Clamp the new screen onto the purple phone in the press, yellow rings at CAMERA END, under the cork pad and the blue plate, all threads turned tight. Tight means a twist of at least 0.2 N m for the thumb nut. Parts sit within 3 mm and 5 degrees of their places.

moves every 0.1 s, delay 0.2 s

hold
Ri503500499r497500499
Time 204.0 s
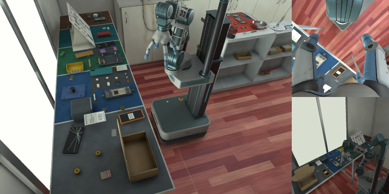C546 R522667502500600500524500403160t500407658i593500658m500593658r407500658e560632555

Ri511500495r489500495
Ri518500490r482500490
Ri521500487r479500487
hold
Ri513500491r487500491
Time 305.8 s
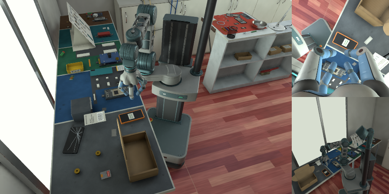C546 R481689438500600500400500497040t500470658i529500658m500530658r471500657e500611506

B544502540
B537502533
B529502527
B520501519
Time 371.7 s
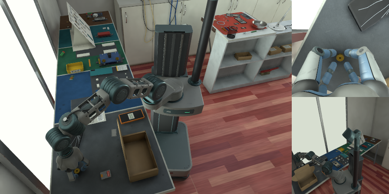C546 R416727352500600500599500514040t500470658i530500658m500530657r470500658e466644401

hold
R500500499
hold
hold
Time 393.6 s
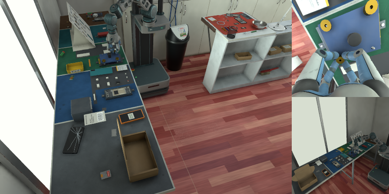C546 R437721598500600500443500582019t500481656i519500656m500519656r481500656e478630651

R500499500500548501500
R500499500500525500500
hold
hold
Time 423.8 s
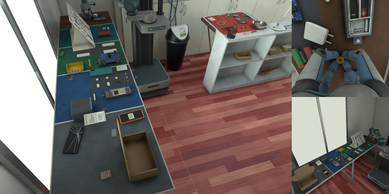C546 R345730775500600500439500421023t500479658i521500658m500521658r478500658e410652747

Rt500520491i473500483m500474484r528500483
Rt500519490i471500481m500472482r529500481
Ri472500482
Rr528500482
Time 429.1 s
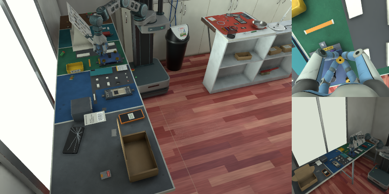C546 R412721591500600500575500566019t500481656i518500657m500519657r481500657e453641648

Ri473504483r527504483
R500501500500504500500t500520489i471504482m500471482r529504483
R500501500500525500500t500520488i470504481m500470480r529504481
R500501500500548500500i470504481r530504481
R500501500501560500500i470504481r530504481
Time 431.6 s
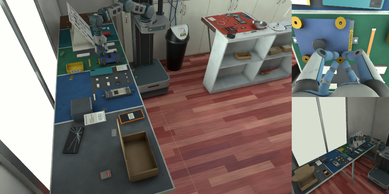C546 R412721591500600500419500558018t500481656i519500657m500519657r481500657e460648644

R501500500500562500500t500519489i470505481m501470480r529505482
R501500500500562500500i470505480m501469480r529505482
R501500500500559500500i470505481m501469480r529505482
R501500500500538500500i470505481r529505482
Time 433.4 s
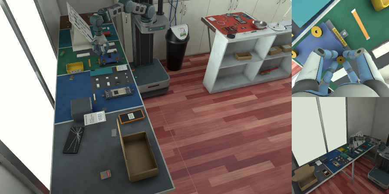C546 R412721591500600500450500587028t500476656i523500657m500524656r476500657e461649644

R500500500500438500500t500497501i502500500r499500500
R500500500500438500500
R500499500500438500500m500501500
R500500500500437500500m500501500
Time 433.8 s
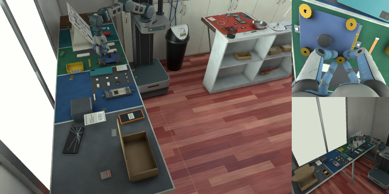C546 R412721591500600500401500515031t500475657i525500657m500525657r474500657e460648644

R500500500500437500500
R501500500501438500500
R500500500500438500500
R500500500500438500500
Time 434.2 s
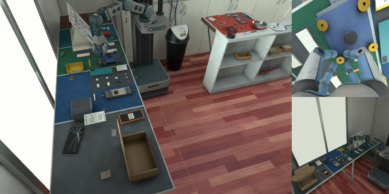C546 R412721591500600500427500432033t500474657i526500657m500526657r474500657e459646645

R500499501500438500500
R500500500500438500500
R500500500500438500500
R500500500500438500500
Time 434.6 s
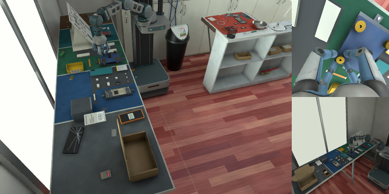C546 R412721591500600500507500400034t500474657i526500657m500527657r474500657e457644645

R500500500500438500500
R500499500500438500500
R500500500500438500500
R500500500500438500500
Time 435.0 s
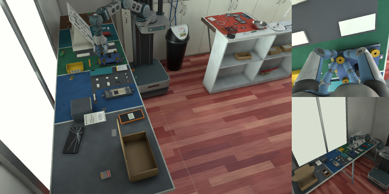C546 R412721591500600500582500443034t500474657i526500657m500527657r474500657e455643646

R500500500499438500500
R500500500499438500500
R500500501500451500500
R501500500500475500500
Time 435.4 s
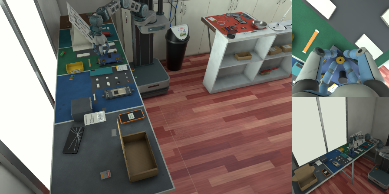C546 R412721591500600500596500528034t500474657i526500657m500527657r474500657e454642648

R501499500500493500500
hold
hold
R499500500500501500500t500505500i495500500m500495500r504500500
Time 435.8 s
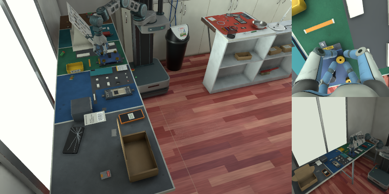C546 R412721591500600500574500567034t500474657i526500657m500527657r474500657e453642649

R500500500500503500500
R500500500500504500500
R500500500500506500500t500505500i495500500m500495500r504500500
R500500500500511500500t500499500i495500500m500495500r504500500
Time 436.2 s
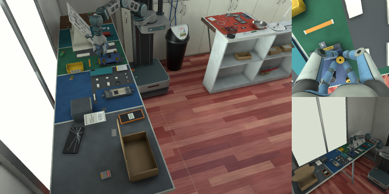C546 R412721591500600500576500565026t500478657i523500657m500523657r477500657e453642649

R501500500500519500500t500499500i495500500r504500500
R501500500500535500500t500505498i494500497m500494497r505500498
R500501500500551500500t500514494i482500490m500482490r517500491
R500501500500559500500t500521489i471500481m500472482r528500482
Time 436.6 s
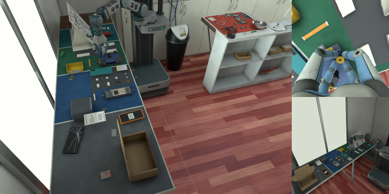C546 R412721591500600500588500547023t500478658i520500658m500520658r479500658e453642648

R500500500500560500500t500521488i469500480m500469480r531500480
R500500500500560500500r530500481
R500499500500561500500e507505495
R500499500500561500500
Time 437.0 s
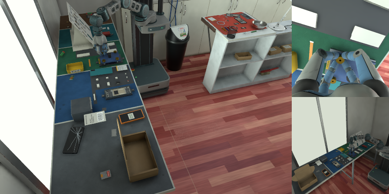C546 R412721591500600500594500467019t500481656i518500657m500519657r481500657e455642647

R500499500501561500500
R500499500500561500500
R500499500500561500500
R500499500500560500500
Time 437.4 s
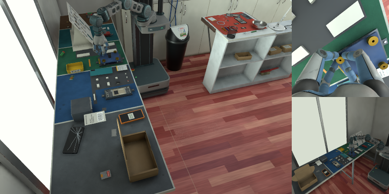C546 R412721591500600500535500406019t500481656i519500657m500519657r481500657e457644646

R500499500500560500500
R500499500500561500500
R500499500500561500500
R500499501500561500500
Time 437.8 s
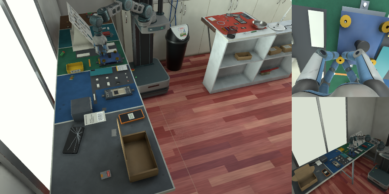C546 R412721591500600500451500413019t500481656i518500657m500519657r481500657e458645645

R500499501500560500500
R500499501500560500500
R500499501500561500500
R501499501500561500500i470501481r529501481
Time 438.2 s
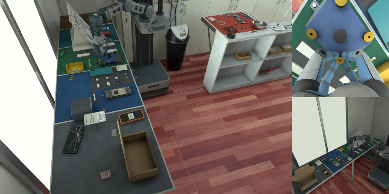C546 R412721591500600500402500481019t500481656i519500657m500519657r481500657e459647644

R501499501500561500500i470501481r529501481
R501499501500561500500i470501481r529501481
R501499500500560500500i470501481r529501482
R501499500500560500500i470502481r529502482e504506499
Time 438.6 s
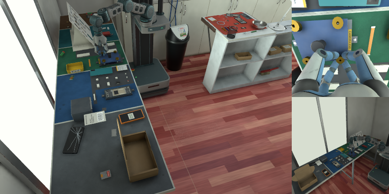C546 R412721591500600500423500563019t500481656i519500657m500519657r481500656e460648644

R501499500500561500500i470502481r529502481
R501499500500561500500i470502481r529502481
R501499500500556500500i470502481r529502481
R501499500500536500500i470502481r529502481
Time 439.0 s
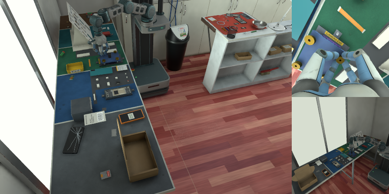C546 R412721591500600500499500600019t500481656i519500657m500519657r481500656e461651643

R501499500500515500500i470502481r529502481
Ri470502481r529502482
Ri470502481r529502482
Ri470502481r529502482
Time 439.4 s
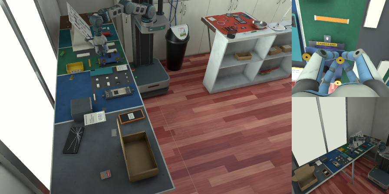C546 R412721591500600500541500591019t500481656i519500657m500519657r481500656e461651643

R501499500500498500500t500511495i484501492m500484492r516501492
R501499500500497500500t500499500i501500500m500499500r500500499
R501499500500483500500t500498500i502500500m500502500r498500500
R500500500500461500500t500496500i504500500m500504500r496500500
R500500500500444500500r496500500e500498501
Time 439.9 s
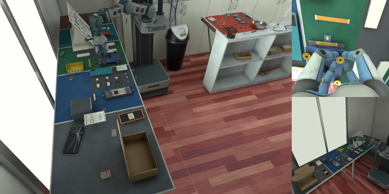C546 R412721591500600500537500593021t500479657i520500657m500520657r480500657e461651643

R500500500500438500500r497500500
R500500500500438500500t500499500i502500500m500502500
R499500500500438500500t500498500i502500500m500502500r499500500
R499500501500437499500i502500500m500502500
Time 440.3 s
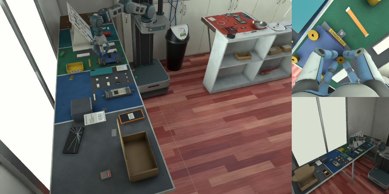C546 R412721591500600500461500592028t500476657i523500657m500523657r476500657e461650643

R501499500500437499500r499500501e498499501
R500499501500438500500i501500500m500501500r499500501
R501500500500438500500m500501500
R500500500500438500500t500499501r499500500
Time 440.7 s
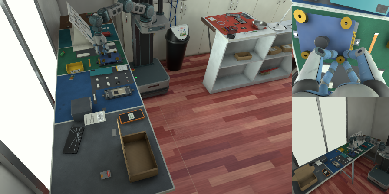C546 R412721591500600500404500527031t500475657i525500657m500525657r475500657e460649644

R500500500500437500500
R500500500500437500500
R500500500500438500500
R499500500500438500500
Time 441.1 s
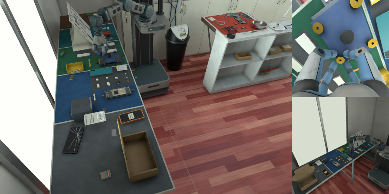C546 R412721591500600500419500441033t500474658i526500657m500526657r474500657e459647644

R500500500500438500500
R501500500500438500500
R500500500500438500500
R500500500500437500500
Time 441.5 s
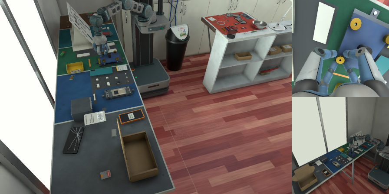C546 R412721591500600500495500400033t500473658i526500657m500526657r474500657e458644645

R500499500500437500500
R500499500500438500500
R500500501500438500500e499499501
R500500500500438500500
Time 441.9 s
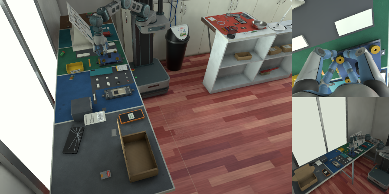C546 R412721591500600500575500434033t500473658i526500657m500526657r474500657e456643646

R501500499500438500500
R500500500500438501500
R499500501500437500500
R501499500500451500500
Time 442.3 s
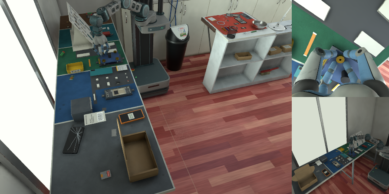C546 R412721591500600500599500517033t500473658i526500657m500526657r474500657e455643647

R500500500500475500500
hold
hold
hold
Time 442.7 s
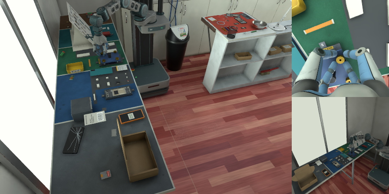C546 R412721591500600500574500567033t500473658i526500657m500526657r474500657e454642648

R500500501500501500500t500506500i495500500m500495500r505500500
R500500500500502500500
R500500500500504500500t500506500i495500500
R500500500500506500500t500506500i495500500m500495500r505500500
R501500500500511500500t500501499i495500500m500495500r505500500
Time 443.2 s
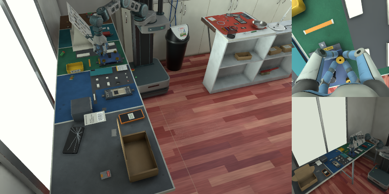C546 R412721591500600500576500565025t500478658i522500658m500522657r478500657e454642648

R501500500500519500500t500502499i499500500m500499500r501500500
R501500500500535500500t500510495i487500494m500488494r512500494
R500500500500551500500t500519490i475500485m500477486r523500486
R500500500500559500500t500523487i468500479m500469480r531500480
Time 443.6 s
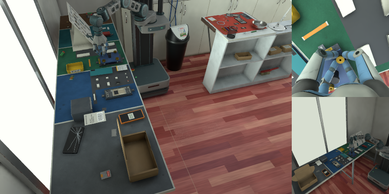C546 R412721591500600500588500547022t500479658i521500658m500521658r479500658e454642648

R500499500500560500500
R501499500500560500500
R501499500500561500500
R500499500500561500500
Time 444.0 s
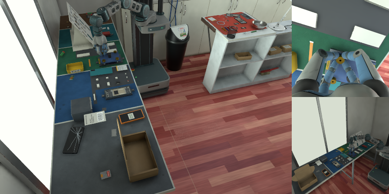C546 R412721591500600500594500467019t500481657i519500657m500519657r481500657e455643647

R500499500500561500500
R500499500500561500500
R500499500500561500500
R500499500500560500500
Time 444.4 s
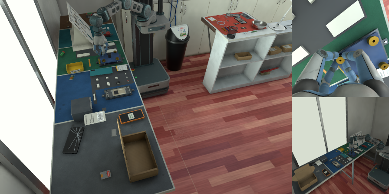C546 R412721591500600500535500406018t500481657i519500657m500519657r481500657e457644646

R500499500500560500500
R500499500500561500500
R500499500500561500500
R500499500500561500500
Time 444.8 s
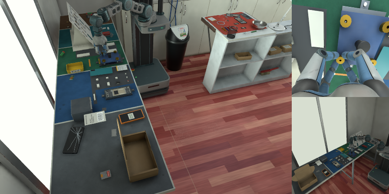C546 R412721591500600500451500413018t500481657i519500657m500519657r481500657e458645645

R500499500500560500500
R500499500500560500500e503506498
R500499500500561500500
R500499500500561500500
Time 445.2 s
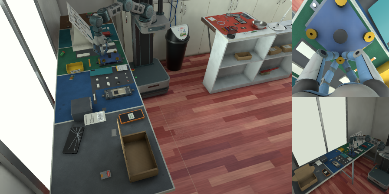C546 R412721591500600500402500481018t500481657i519500657m500519657r481500657e459647644

R500499500500561500500
R501499501500561500500
R501499501500561500500
R501499500500560500500
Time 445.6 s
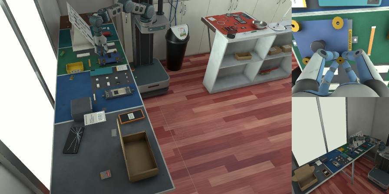C546 R412721591500600500423500563019t500481657i519500657m500519657r481500657e460649644

R501499500500560500500e504505500
R501499501500560500500
R501499501500557500500
R500499500500537500500
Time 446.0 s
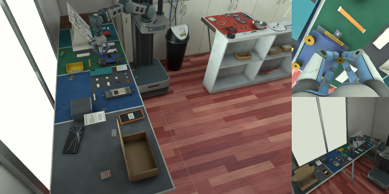C546 R412721591500600500498500600019t500481657i519500657m500519657r481500657e461650644

hold
hold
R501499500500500500500
hold
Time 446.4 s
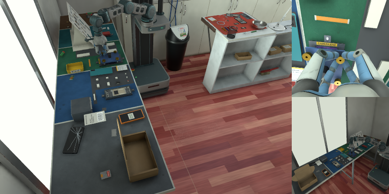C546 R412721591500600500541500591019t500481657i519500657m500519657r481500657e461651643

R501499500500499500500t500511495i483500492m500484492r516500492
R501499500500497500500t500501500i499500500m500501500r499500500
R500499500500484500500t500498500i502500500m500502500r498500500
R500500500500462500500t500496500i504500500m500504500r496500500
R500500501500445500500t500496499i504500499m500503499r496500499e499500500
R500500500500438500500
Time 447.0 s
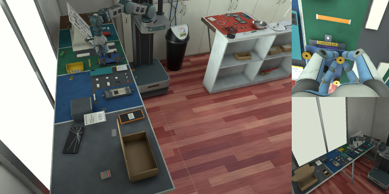C546 R412721591500600500532500595022t500480658i521500658m500521658r479500657e461651643

R501500500500437500500r499500500
R500500500500437500500t500499500m500501500r499500500
R499499501500438500500m500501501r499500501
R500500500500438500500i501500501m500501501
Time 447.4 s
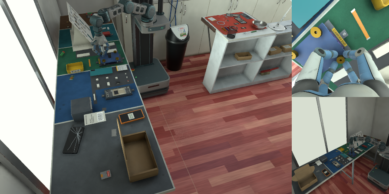C546 R412721591500600500451500587029t500476657i524500657m500524657r476500657e461650643

R500500500500438500500
R500500500500437500500t500499500i501500500
R500500500500437500500
R500500500500438500500
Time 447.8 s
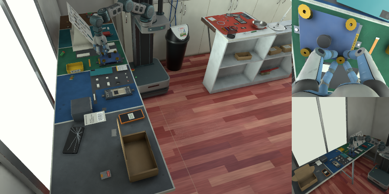C546 R412721591500600500401500516031t500475657i525500658m500525657r474500657e460648644

R501499500500438500500e499499500
R500499501500438500500
R501500500501437500500
R500500500501438500500
